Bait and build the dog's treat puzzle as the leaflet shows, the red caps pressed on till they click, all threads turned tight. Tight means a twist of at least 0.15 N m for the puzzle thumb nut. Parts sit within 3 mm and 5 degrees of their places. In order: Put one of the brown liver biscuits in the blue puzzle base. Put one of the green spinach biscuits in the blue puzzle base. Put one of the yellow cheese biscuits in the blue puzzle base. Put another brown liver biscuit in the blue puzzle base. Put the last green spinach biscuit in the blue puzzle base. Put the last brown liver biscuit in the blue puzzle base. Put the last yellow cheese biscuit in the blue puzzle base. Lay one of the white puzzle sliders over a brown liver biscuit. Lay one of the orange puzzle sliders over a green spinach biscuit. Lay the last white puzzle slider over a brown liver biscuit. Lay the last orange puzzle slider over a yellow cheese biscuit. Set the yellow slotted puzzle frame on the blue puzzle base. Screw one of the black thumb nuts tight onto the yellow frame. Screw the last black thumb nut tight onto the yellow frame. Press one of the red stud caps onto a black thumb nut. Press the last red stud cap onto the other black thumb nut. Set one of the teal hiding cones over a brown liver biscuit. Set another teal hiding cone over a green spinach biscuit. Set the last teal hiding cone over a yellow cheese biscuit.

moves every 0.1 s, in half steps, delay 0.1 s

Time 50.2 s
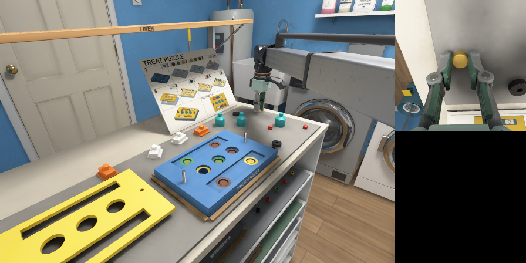C528 R565591474500600500429500429021e567533449

hold
R498472496
R494442487
R481418467
R465418444
R452432421
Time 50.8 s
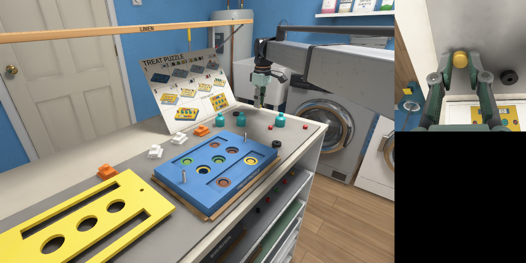C528 R564583472500600500429500429021e566526447

R444452405
R440470396
R438486392
R438496392
R436500393
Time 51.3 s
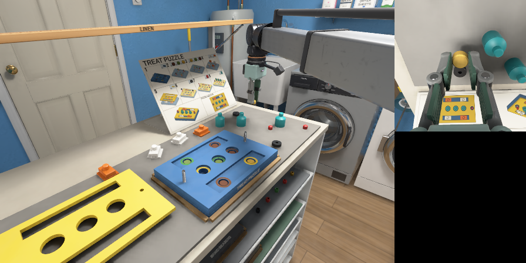C528 R551572451500600500429500429021e555516426

R436504393
R435506392
R437508391
R435508392
R436508393
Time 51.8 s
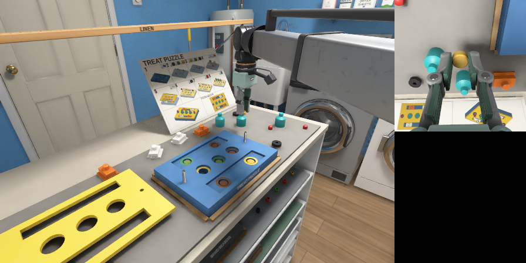C528 R537573426500600500429500429021e542517401

R436508393
R437508391
R437508391
R437508391
R435508392
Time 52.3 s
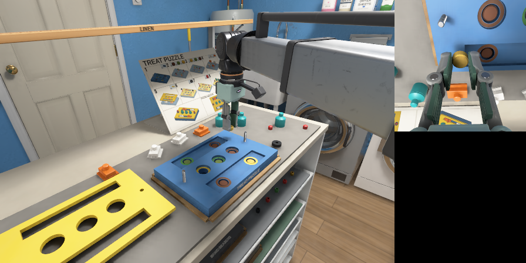C528 R522574401500600501429500429021e530518377

R436508393
R437508395
R442510401
R448512409
R458516429
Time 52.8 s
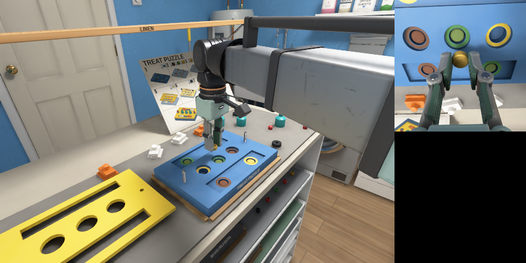C528 R507576376500600501429500429021e518520353

R471516450
R485512474
hold
hold
hold
